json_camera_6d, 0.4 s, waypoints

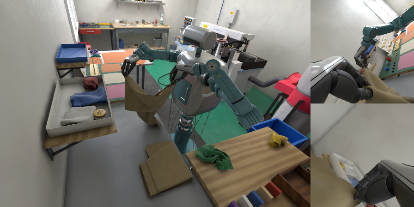R -182 -181 911, -40 90 20, -44 1 -90, 0, tips 14 37 125, 22 50 125, 5 51 126. L 100 -133 826, -51 59 62, 75 66 -1, 0, tips 14 -35 125, 22 -49 125, 4 -48 127. Base. Camera 860, 7 -80 -59
{"right": {"position": [-0.182, -0.181, 0.911], "rotation": [0.808, 0.443, -0.388, -0.436, 0.007, -0.900], "gripper": 0.000, "thumb": [0.014, 0.037, 0.125], "index": [0.022, 0.050, 0.125], "middle": [0.005, 0.051, 0.126]}, "left": {"position": [0.100, -0.133, 0.826], "rotation": [0.418, -0.458, 0.784, 0.750, 0.661, -0.014], "gripper": 0.000, "thumb": [0.014, -0.035, 0.125], "index": [0.022, -0.049, 0.125], "middle": [0.004, -0.048, 0.127]}, "base": [0.000, 0.000, 0.000]}

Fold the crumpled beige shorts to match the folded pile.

{"right": {"position": [-0.183, -0.238, 0.914], "rotation": [0.783, 0.459, -0.420, -0.441, -0.068, -0.895], "gripper": 0.000, "thumb": [0.019, 0.074, 0.107], "index": [0.018, 0.027, 0.113], "middle": [0.005, 0.040, 0.119]}, "left": {"position": [0.089, -0.153, 0.800], "rotation": [0.334, -0.475, 0.814, 0.744, 0.663, 0.081], "gripper": 0.000, "thumb": [0.019, -0.071, 0.108], "index": [0.018, -0.026, 0.114], "middle": [0.005, -0.035, 0.119]}, "base": [0.000, 0.000, 0.000]}
